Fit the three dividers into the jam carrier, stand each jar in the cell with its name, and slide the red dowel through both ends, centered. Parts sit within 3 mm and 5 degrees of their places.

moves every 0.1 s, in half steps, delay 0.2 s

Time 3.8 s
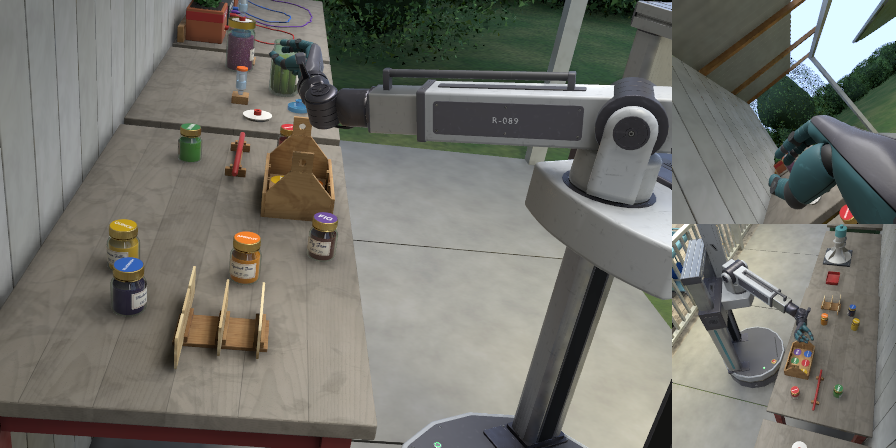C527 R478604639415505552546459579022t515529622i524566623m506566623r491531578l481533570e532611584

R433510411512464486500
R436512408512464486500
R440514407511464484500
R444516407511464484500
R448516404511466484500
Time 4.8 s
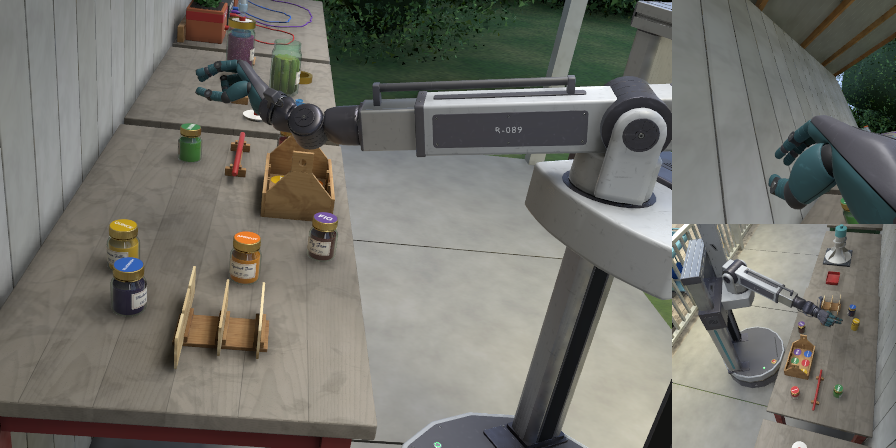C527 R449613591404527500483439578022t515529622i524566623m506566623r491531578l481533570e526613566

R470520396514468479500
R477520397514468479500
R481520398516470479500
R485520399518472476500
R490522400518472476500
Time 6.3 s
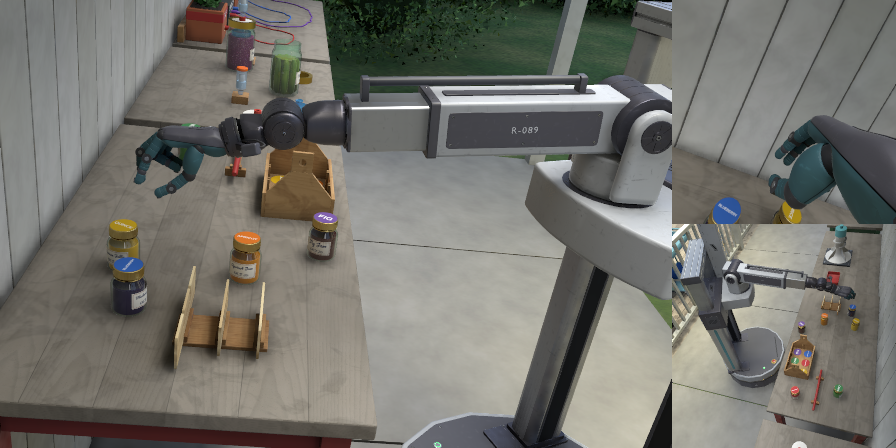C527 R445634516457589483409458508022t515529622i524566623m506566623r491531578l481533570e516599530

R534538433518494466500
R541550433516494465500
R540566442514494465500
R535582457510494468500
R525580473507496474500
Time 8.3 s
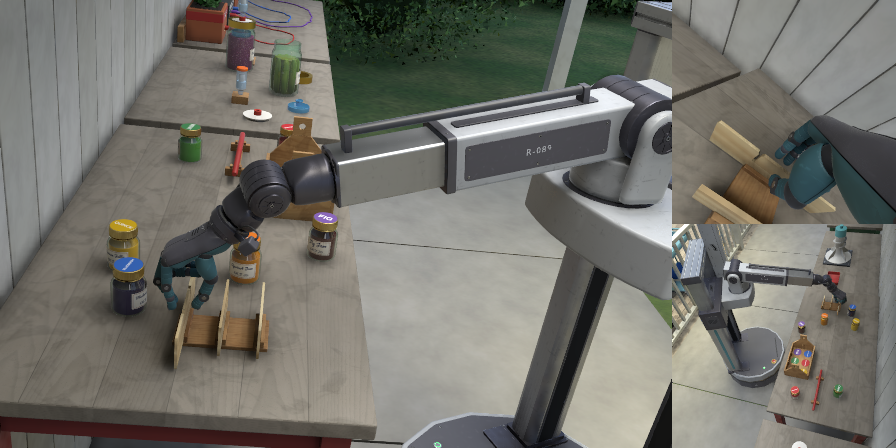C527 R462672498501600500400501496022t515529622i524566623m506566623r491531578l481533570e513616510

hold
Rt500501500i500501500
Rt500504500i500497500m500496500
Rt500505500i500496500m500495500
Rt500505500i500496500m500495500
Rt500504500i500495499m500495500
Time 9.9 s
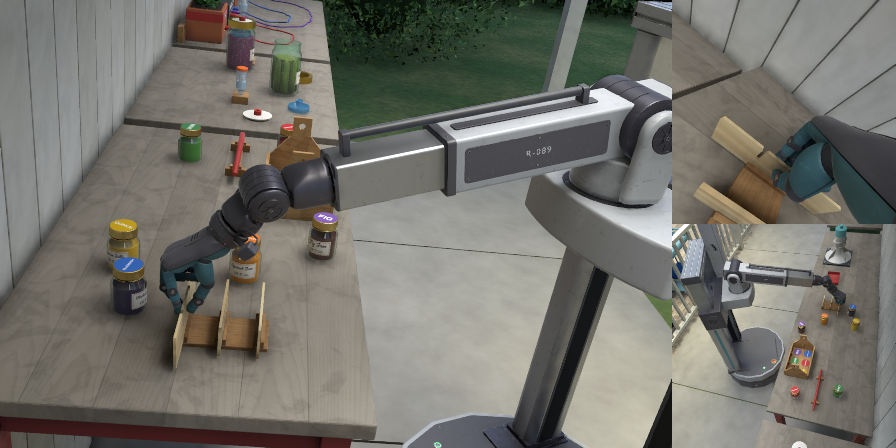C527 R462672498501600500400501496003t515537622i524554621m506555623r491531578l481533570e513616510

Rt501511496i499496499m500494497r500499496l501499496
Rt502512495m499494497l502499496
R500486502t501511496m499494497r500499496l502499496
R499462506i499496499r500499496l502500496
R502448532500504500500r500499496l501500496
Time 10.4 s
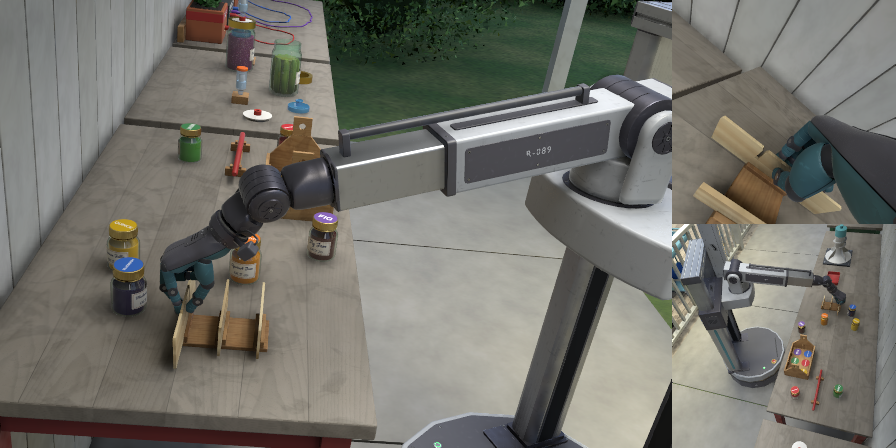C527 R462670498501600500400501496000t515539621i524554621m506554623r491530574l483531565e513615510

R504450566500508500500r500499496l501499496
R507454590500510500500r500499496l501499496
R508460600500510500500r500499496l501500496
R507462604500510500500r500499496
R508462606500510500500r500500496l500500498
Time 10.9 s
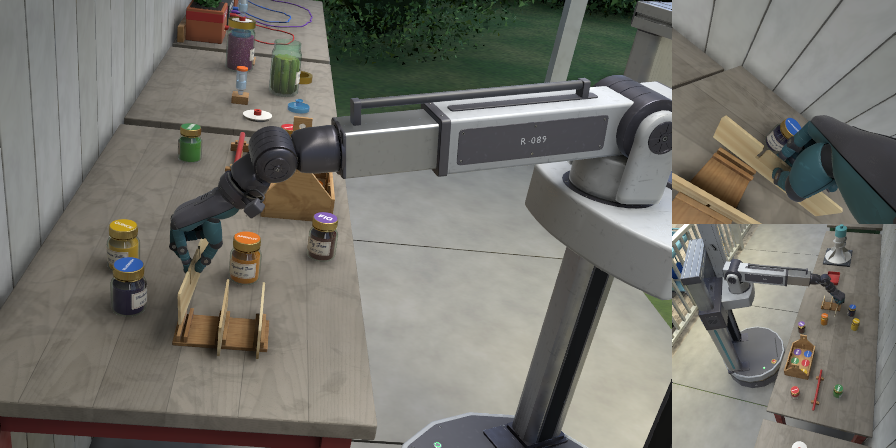C527 R464657519500600500400500504000t515539621i523554621m506554622r492529569l484531559e516604523

R508462608502512500500
R508462606502512500500r500500496
R508464606502512500500
R510464608502512500500
R514470607502512500500
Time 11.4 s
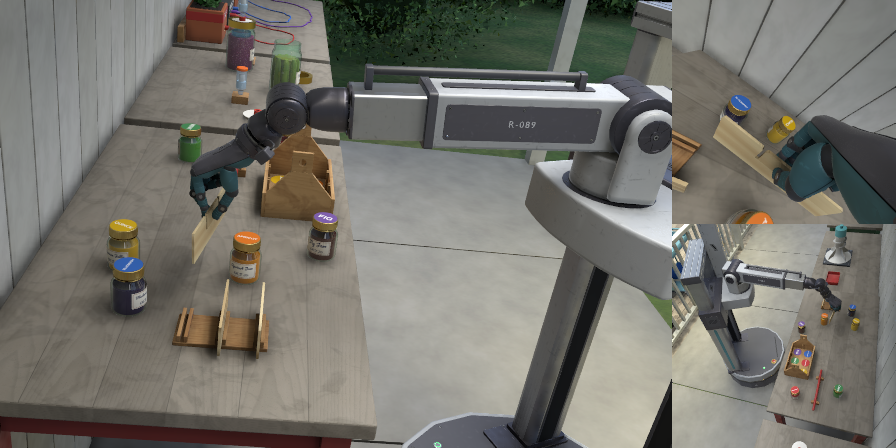C527 R466647547500600500401500514000t515539621i523554621m506554622r492528565l483531556e519595545

R520474608502512500500
R528482605500512500500
R533488604500512500500
R538494607502512500500
R542498604502512500500
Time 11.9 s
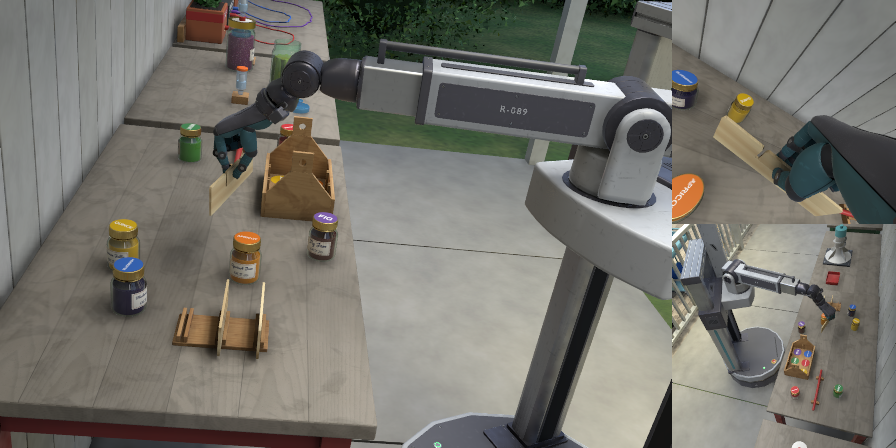C527 R473641573500600500403500524000t515539621i523554621m506554622r492528565l483531556e525590566

R544500604502512498500
R546500603502510498500
R543500602502510500500
R543500602502512500500
R544500604502512500500
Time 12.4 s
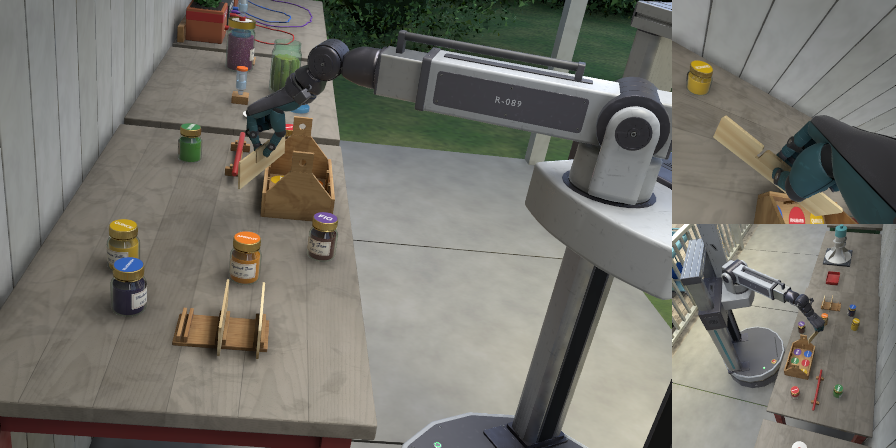C527 R486641604500600500406500534000t515539621i523554621m506554622r492528565l483531556e535590586

R545500601502512500500
R545502601502512500500
R543506600502512500500
R536522585500510500500
R530546562500508498500
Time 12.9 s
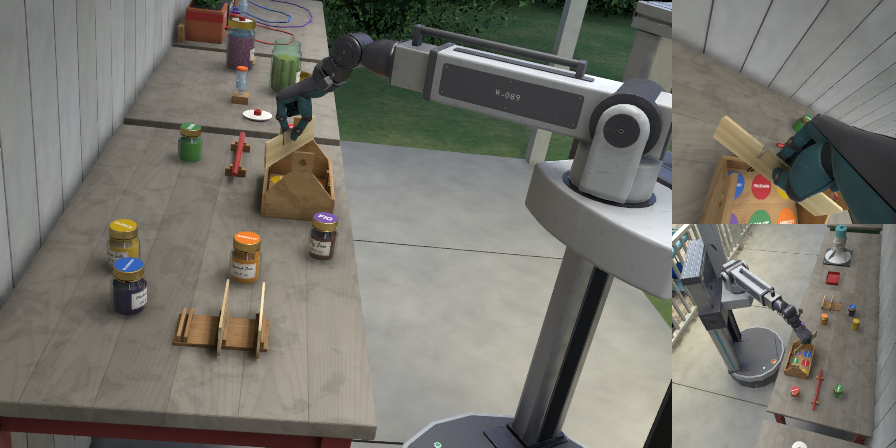C527 R498642631500600500410500544000t515539621i523554621m506554622r492528565l483531556e545591606

R518558533502504498500
R506556513
R500538502
hold
Rt500510496i499495498m500495498
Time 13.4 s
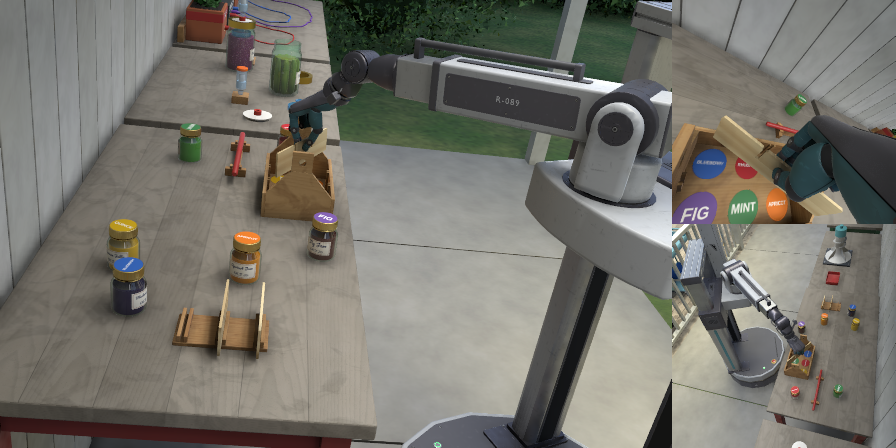C527 R502654638501600500411501546000t515539621i523554621m506554622r492528565l483531556e548601613

hold
hold
hold
hold
R497500496
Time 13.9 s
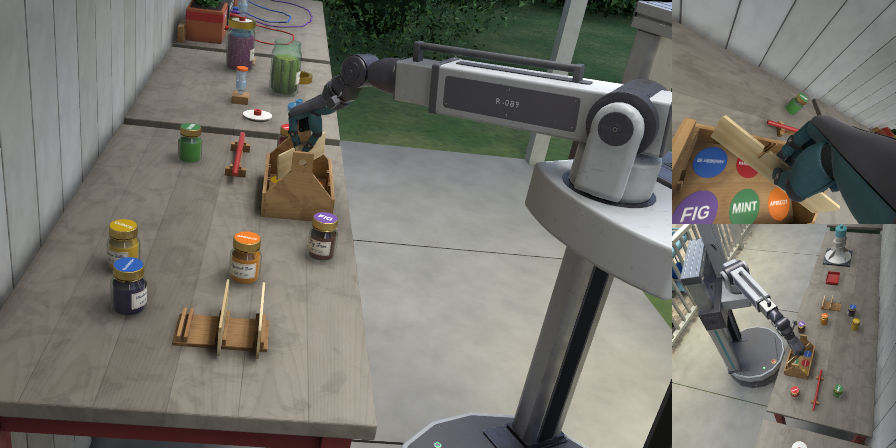C527 R502654638501600500411501546000t515539621i523554621m507554623r492528565l483531556e548601613

hold
hold
hold
R498500498502492502500
R499504496503484504500
R499506492503476504500
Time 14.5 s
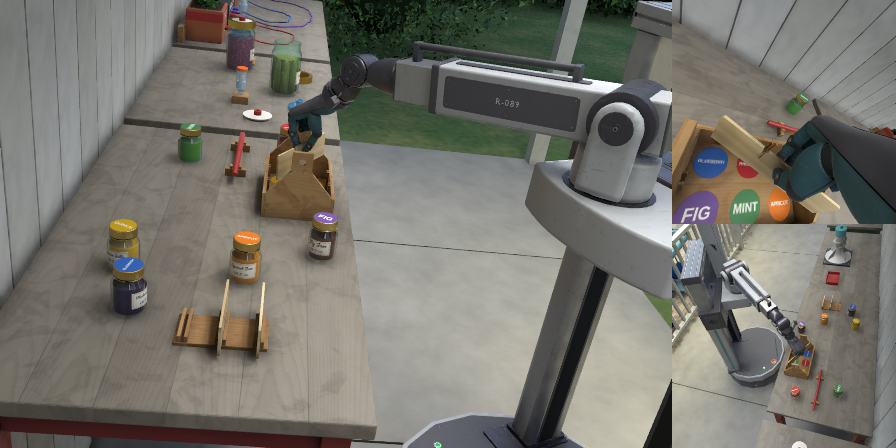C527 R501655638500600501410500544000t515539621i523554621m507554623r492528565l483531556e548601613

R499508492505472503500
R499506494503472504500
R499506496500474502500
R500504498500476500500
R498504498500476500500
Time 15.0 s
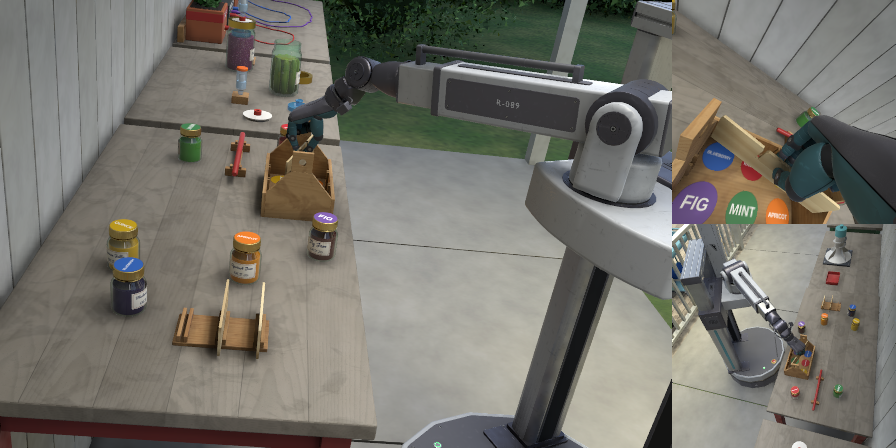C527 R501656637497600503402496520000t515539621i523554621m507554623r492528565l483531556e550603617

R498502498500476500500
R500502498500476500500
R500502498500480500500
R500502498500484500500
R498500498500490500500
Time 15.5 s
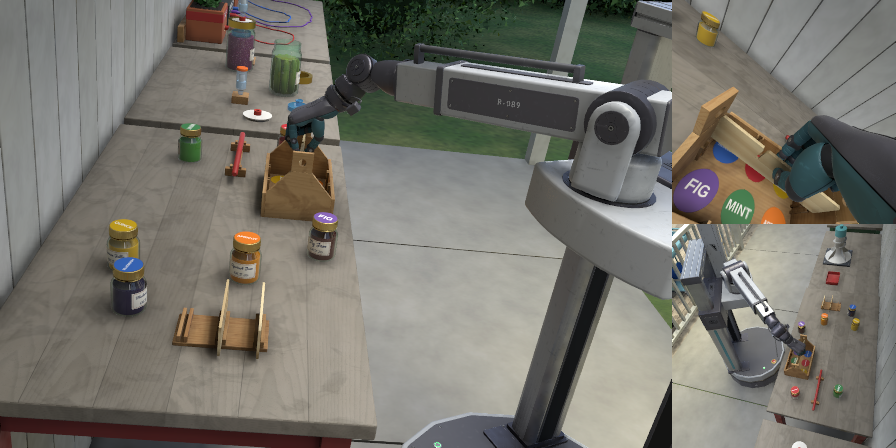C527 R501657637496600502400496499000t515539621i523554621m507554623r492528565l483531556e550604622

hold
hold
hold
R500508498
R500518498
R500520498
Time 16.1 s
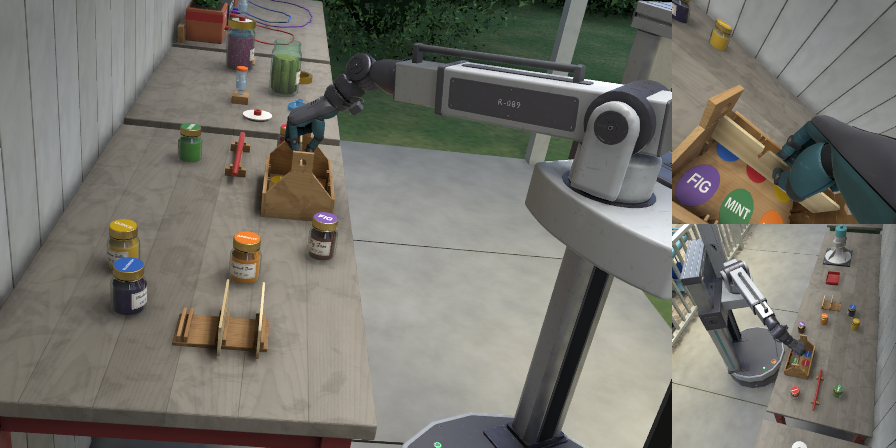C527 R501658636496600502400496496000t515539621i523554621m507554623r492528565l483531556e549605624

R500516498
R500510498
hold
hold
hold
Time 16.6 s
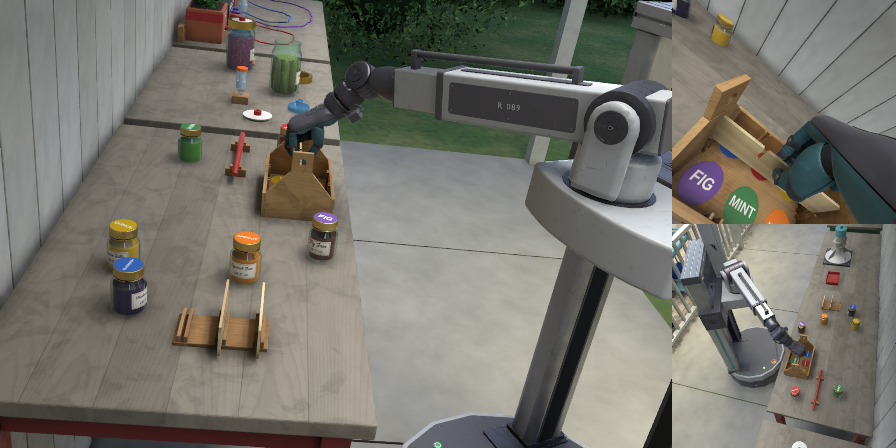C527 R501661636496600502400496496000t515539621i523554621m507554623r492528565l483531556e550608624

R498514500
R500532500
R500540498
R500538498500500502500
R498532498
R498524498
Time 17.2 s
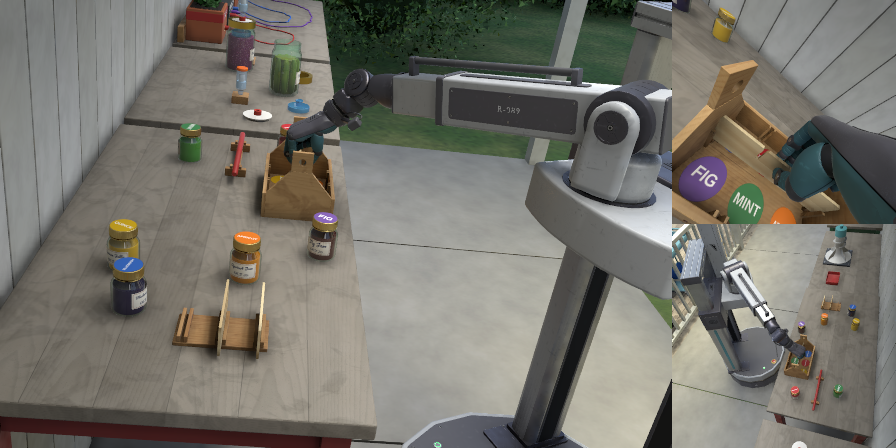C527 R502669637495600502400495496000t515539621i523554621m507554623r492528565l483531556e550614624

R500512498
hold
hold
hold
Rt501505499i500498500m500497499r500500499
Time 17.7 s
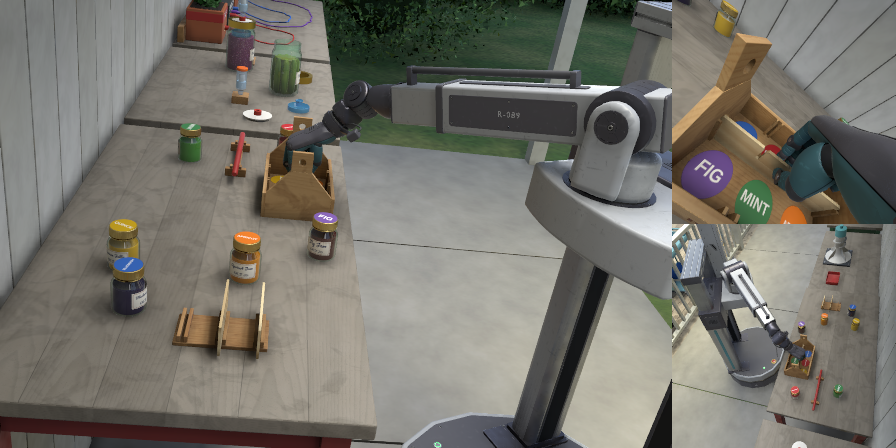C527 R502672636495600502400495496000t515539621i523554621m507554623r492528565l483531556e550617624

R498498498t499500500i500499500m500499500r500500499l501500500
Rt500499500i500501500m500501500r499500500l500500499
R498498498i500501500r499500500l500500501
Rt500500499i500502500m500501499r500500499l500500501
Rt500499500i500502500m500502500r501500500
Rt500495500i501507501m500505500
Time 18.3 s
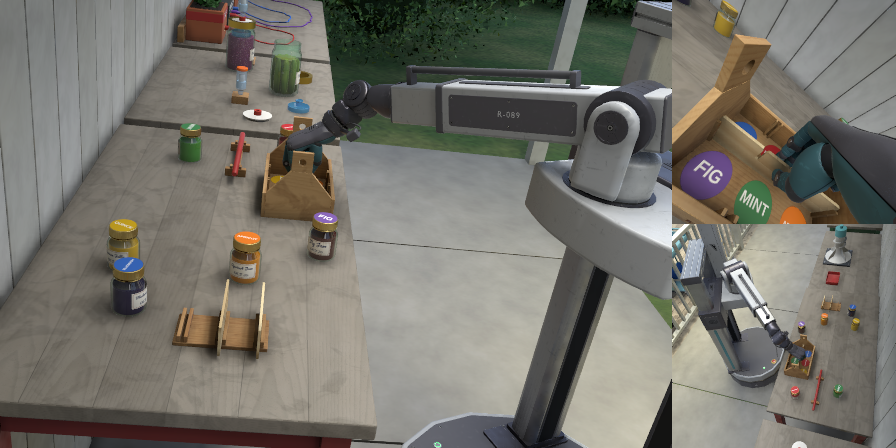C527 R501672636495600502400495496004t514537621i524556621m507556623r492528565l483531556e550616624

Rt500492500i501511501m500510500r500501506l500501505
Ri500510501l500499507
Rr499500506l499501509
R500498498r499501504l500500505
R498480498r500501503
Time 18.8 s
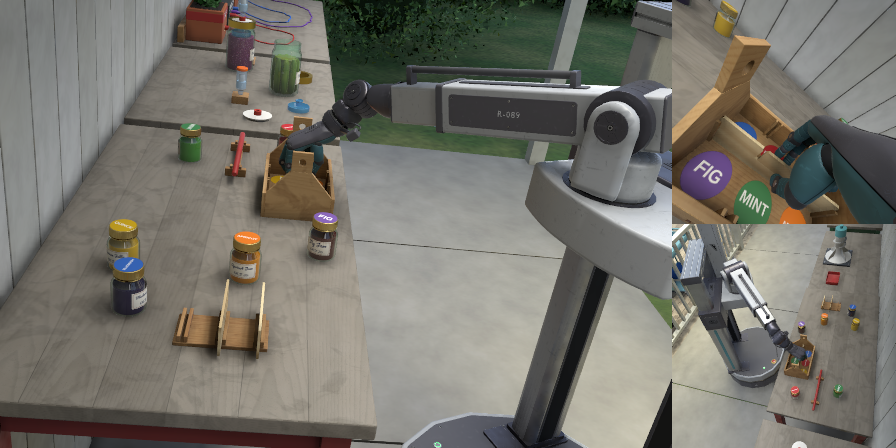C527 R501672636495600502400495496022t514530621i524568623m507566623r492529572l482531564e550616624

R495458495i500499500r500501503l500501502
R475450474498500498500t501500501i500498500r500501503l500501503
R451454454496500499500
R433462437494500499500r500501502l500501504
R428468430492500499500
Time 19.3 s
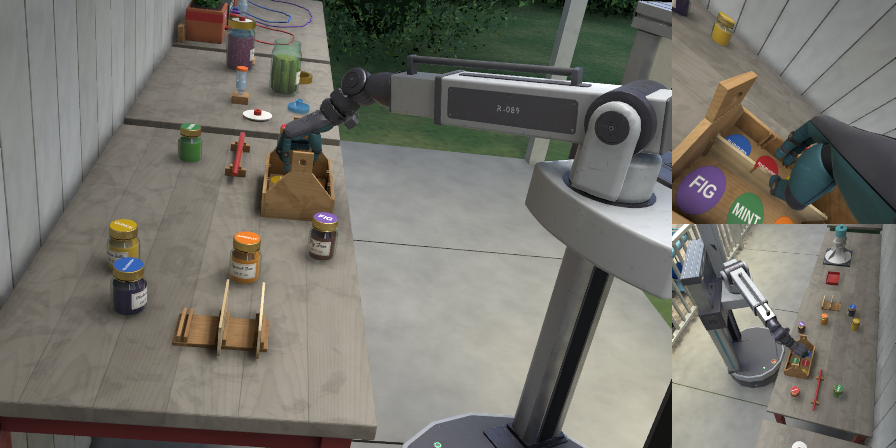C527 R495661630496600500400496497022t515529622i524566623m507566623r492531577l482532568e545609620

R426472428492500499500
R424472429492500499500
R429474424492500499500
R436476420490500500500
R449478412490498500500
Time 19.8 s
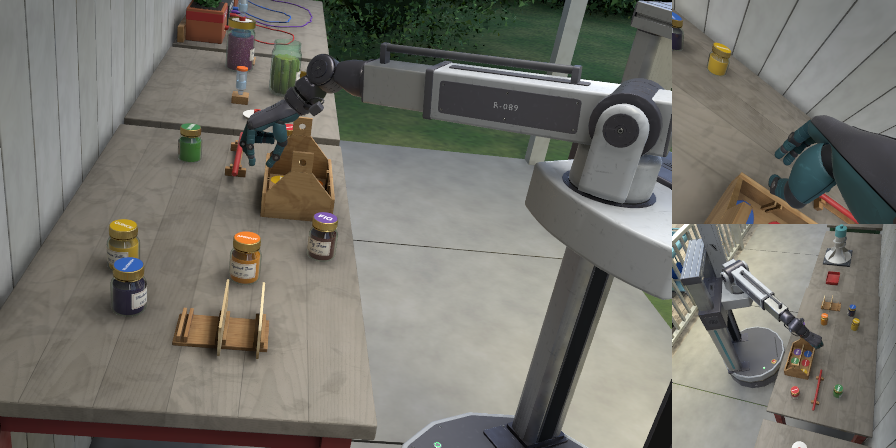C527 R477655613497600494400497497022t515529622i524566623m507566623r492531578l482532570e528602608

R464484403490498500500
R483490397490500500500
R499494396492500499500
R509498395492500499500
R515500395489500498500
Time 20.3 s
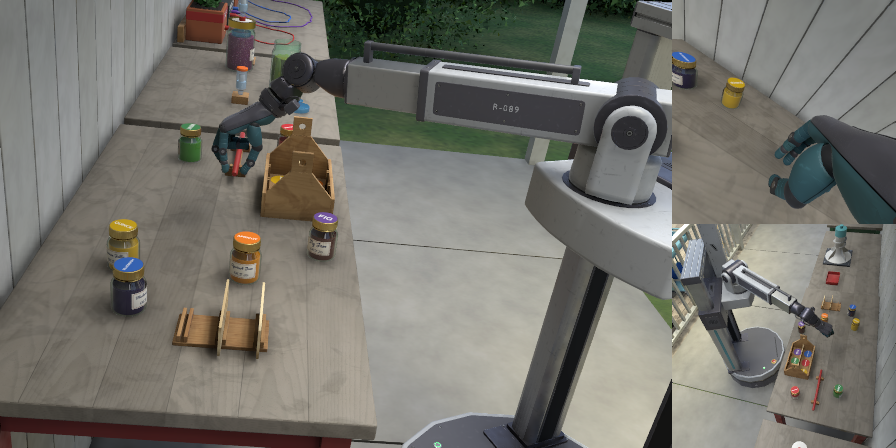C527 R470651587498599486400497497022t515529622i524566623m507566623r492531578l482532570e522599590

R518502397489500498500
R518502397492498499500
R518500399492498499500
R517500407491500498500
R517500426491500498500
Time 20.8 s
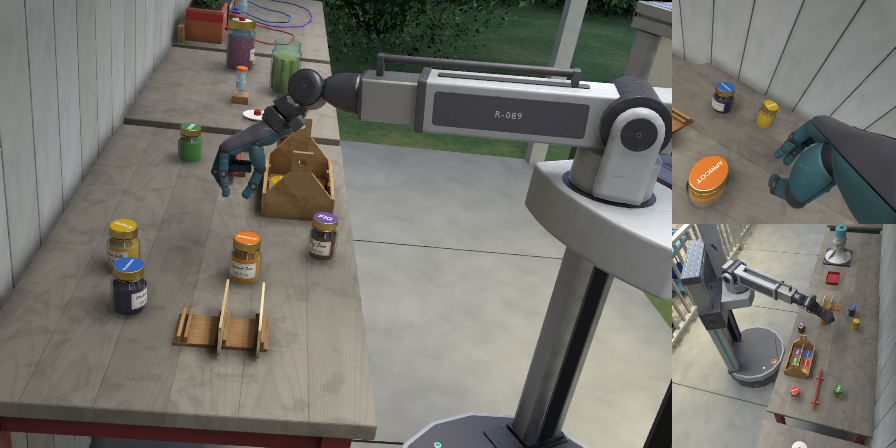C527 R474650560499598478400498497022t515529622i524566623m507566623r492531578l482532570e527600570

R513500449
R507500472
R502502489498500500500
hold
R498500500
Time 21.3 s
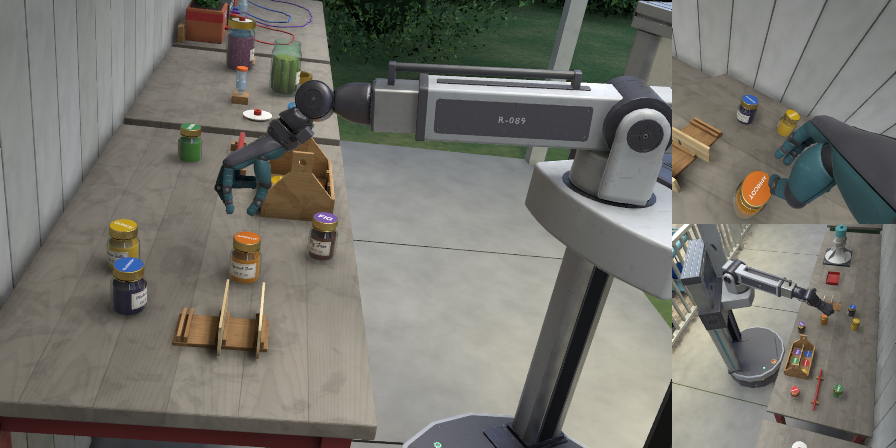C527 R477651547500597474400499497022t515529622i524566623m507566623r492531578l482532570e530600561

hold
B492499500
B479497500
B463495500
B452494500
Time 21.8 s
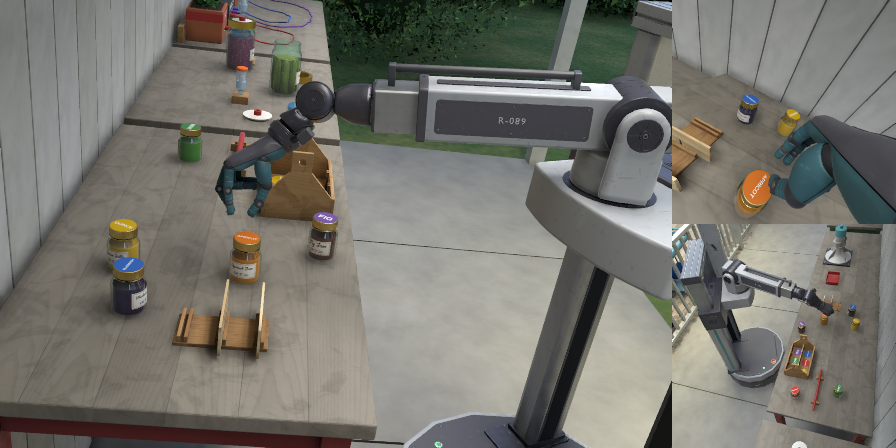C527 R480651549500597474400499497022t515529622i524566623m507566623r492531578l482532570e533600563

B445494499
B446494499
B452494500
B463495500
B479497500
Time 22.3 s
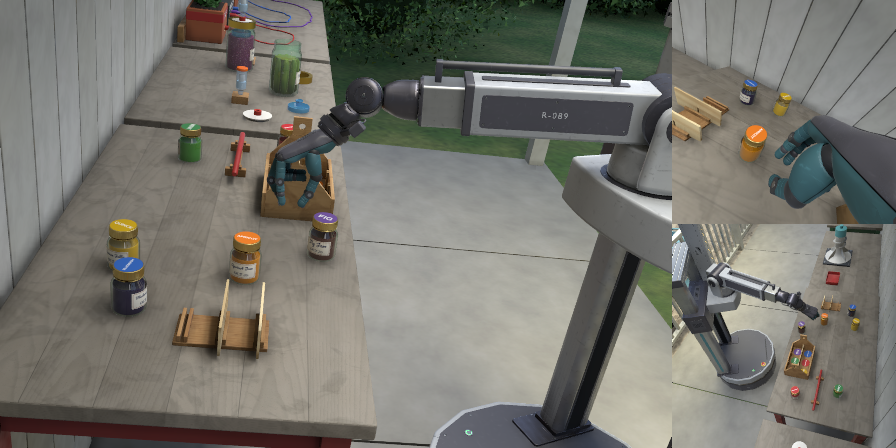C527 R504650564499597474400498497022t515529622i524566623m507566623r492531578l482532570e556600578

hold
hold
hold
hold
hold
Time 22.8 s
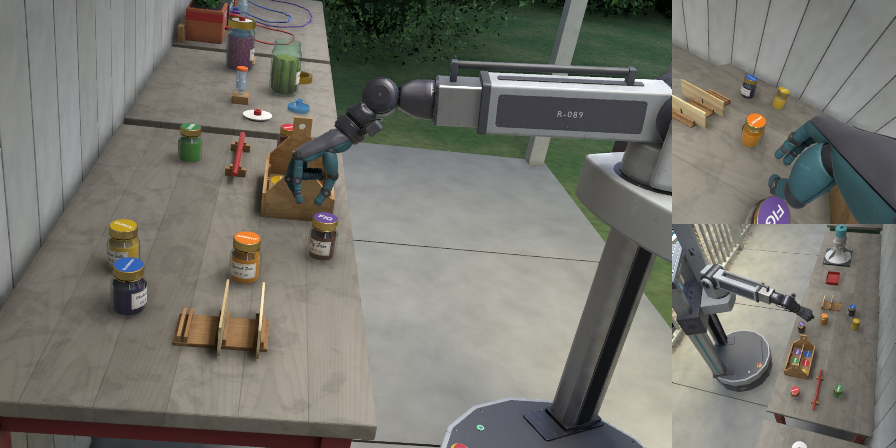C527 R507651567500597474400499497022t515529622i524566623m507566623r492531578l482532570e560600581

hold
hold
R492502477498500500500
R485502452496500499500
R478504427494500499500
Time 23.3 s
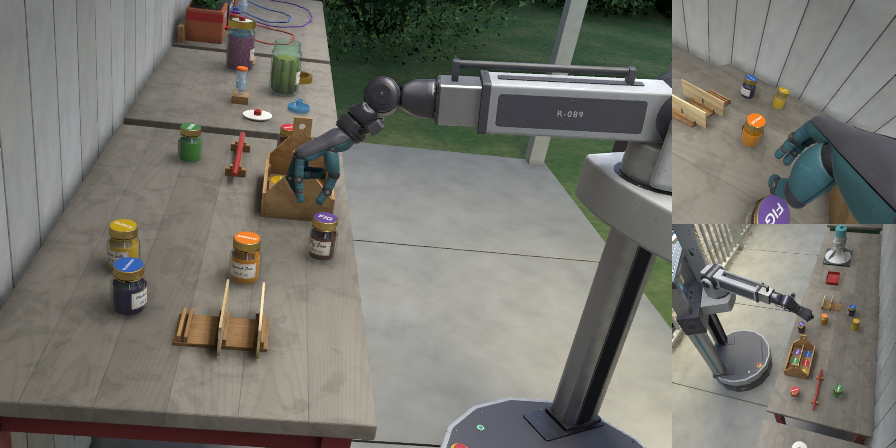C527 R507651564499596473400498497022t515529622i524566623m507566623r492531578l482532570e560600580

R475504407492500499500
R473504397489500498500
R471504398489498498500
R470506396490498500500
R470506396490500500500
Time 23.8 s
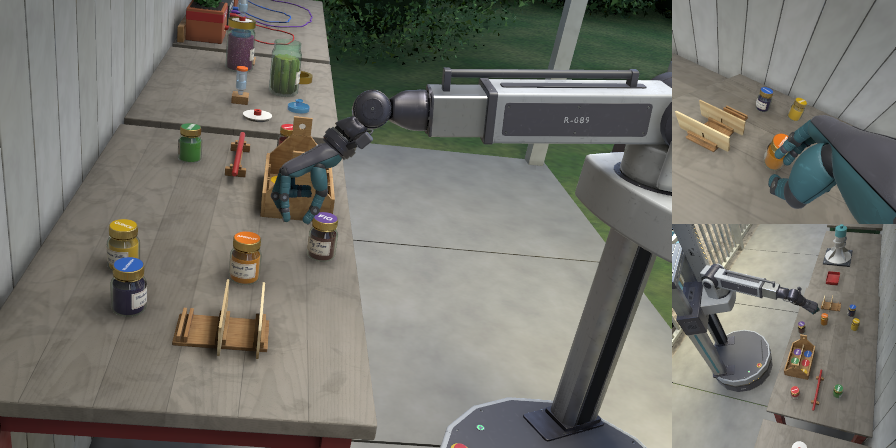C527 R501651542501594467400500497022t515529622i524566623m507566623r492531578l482532570e553602563

R471504398490500500500
R471506400489500498500
R474516403489500498500
R476526417492500500500
R486536446494500501500
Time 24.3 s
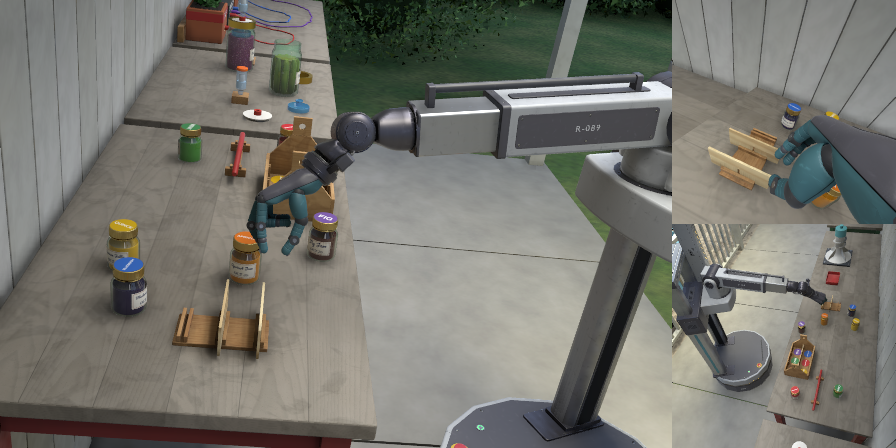C527 R493654514502591459400501497022t515529622i524566623m507566623r492531578l482532570e544605543

R493538475496500501500
R497526494
hold
hold
hold
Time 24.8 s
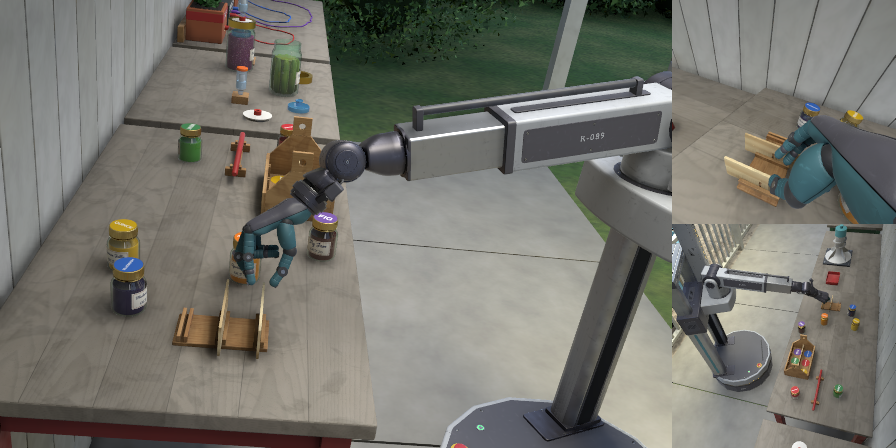C527 R491660506502590456400500497022t515529622i524566623m507566623r492531578l482532570e542612538

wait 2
R500502502
R501502504
hold
R498500500
hold
R498502500
R498514498
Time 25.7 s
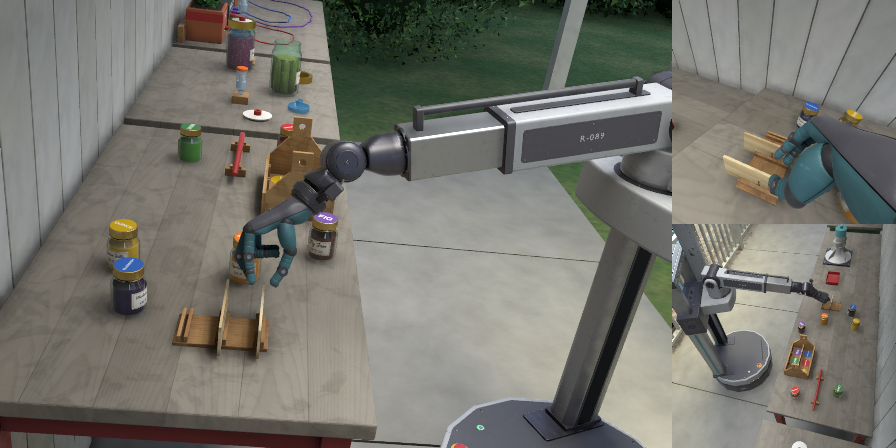C527 R492661507502590456400500497022t515529622i524566623m507566623r492531578l482532570e542612538

R497530494
R497538494
R497538496
R500532498
R500528500
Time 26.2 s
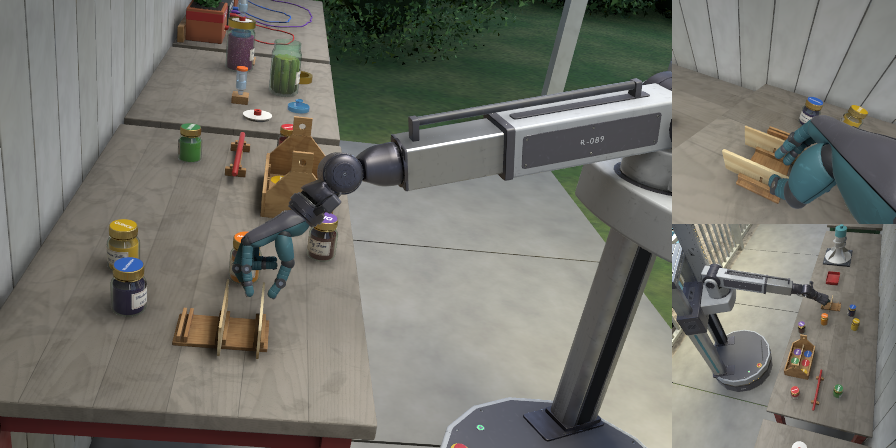C527 R491669506502590456400501497022t515529622i524566623m507566623r492531578l482532570e542618537

R500516500
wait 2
R498500500
Rt500503500i500498500m500499500
Rt500506500i500495500m500495500
hold
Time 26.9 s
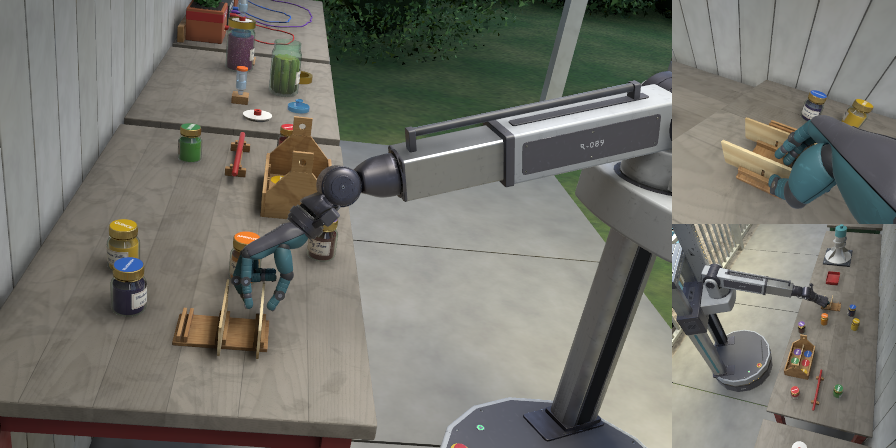C527 R491672506502590456400500497021t515530622i524566623m507566623r492531578l482532570e542621537

Rt500505499i500495499m500495500
Rt500504500i500496499m500495500
Rt500504500i500497499m500495500
Rt500504500i500499500m500495500
Rt500505500i500501501m500495500
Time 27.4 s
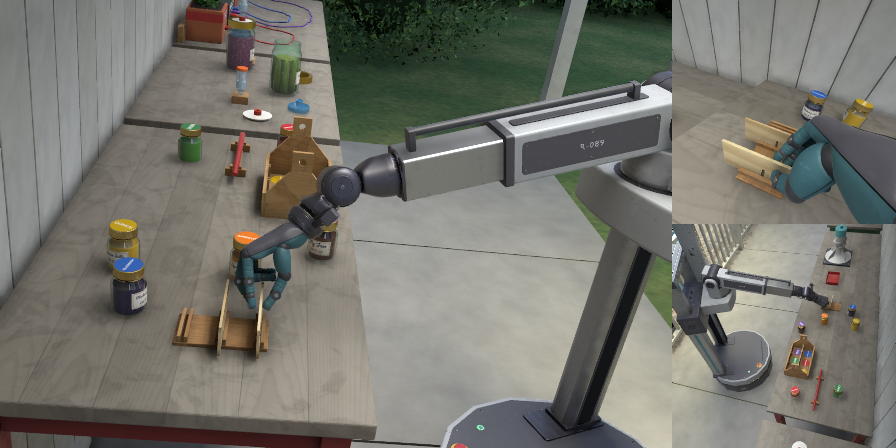C527 R491671506502590456400500497006t515537622i524558622m507558623r492531578l482532570e542621537

Rt500503500m500495500
Rt500499500i500498500m499500500
Ri500495499
hold
Ri500495498
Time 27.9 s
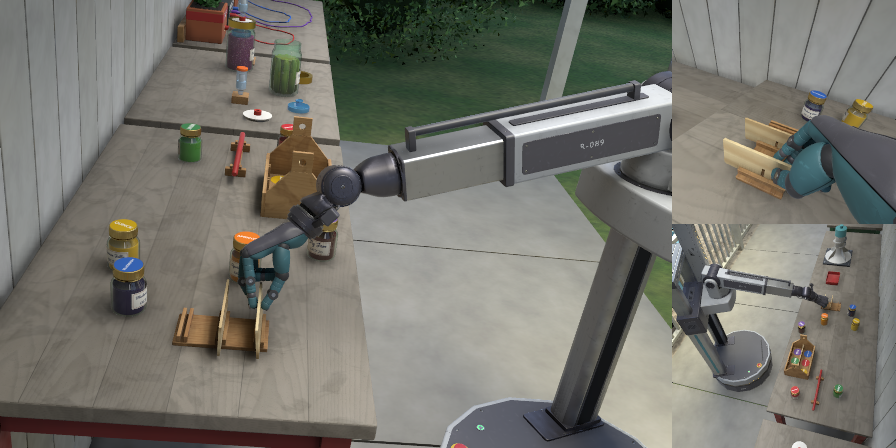C527 R491671506502590456400500496004t515538623i524558622m506555624r492531578l482532570e542621537

Rt500506498i499499500m500497499
Rt501512496i499498500m500495498r500499497l501500498
Rt501515494i498496499m500493497r500499496l501499496
R500496500t501513495r500499496l502499496
R501478504i499494498r500499496l501499496
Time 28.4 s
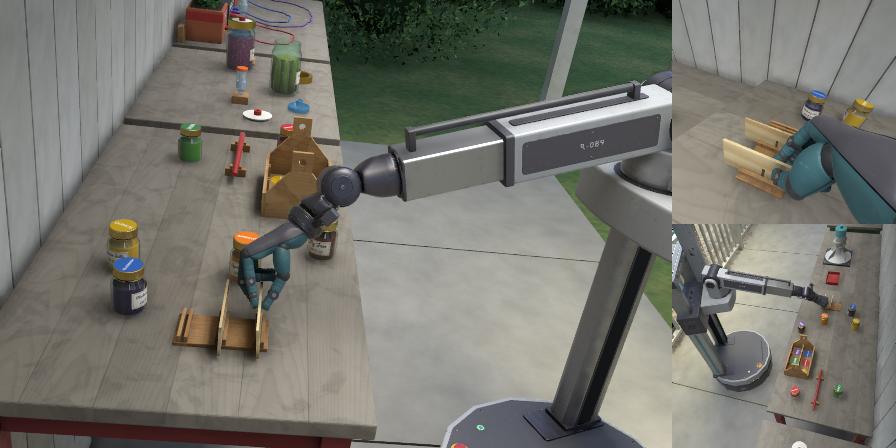C527 R491671506502590456400500497000t515540622i524556621m506555623r492531577l482532569e542621537

R500456510500502500500r500499496l501499496
R503442536500510500500r500499496l501499496
R508438564500520500500r500499496l501500496
R511440583498526500500m499493497r500499496l501500497
R511444592498530502500r500499496l500500497
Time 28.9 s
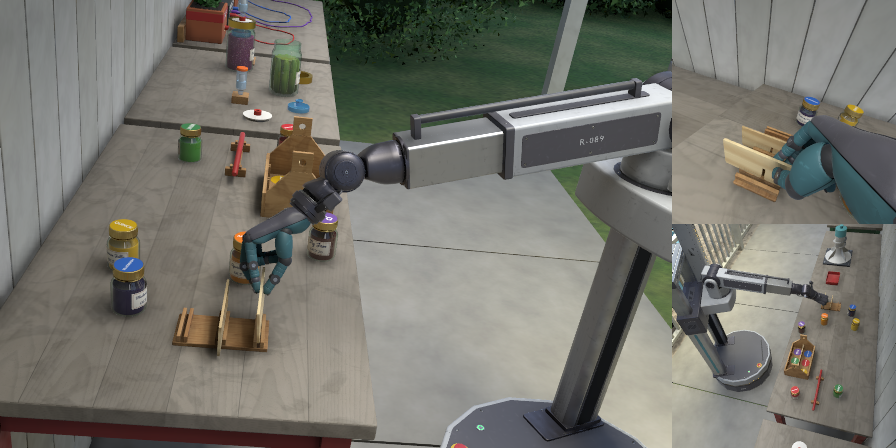C527 R492662511500590456400500502000t515540622i524555621m506554623r492529571l484530562e545611542

R512446595498530502500i499495499r500499496
R512446595500530500500
R512446595500532500500r500500497l500501499
R509446594500532502500
R510446596500532502500
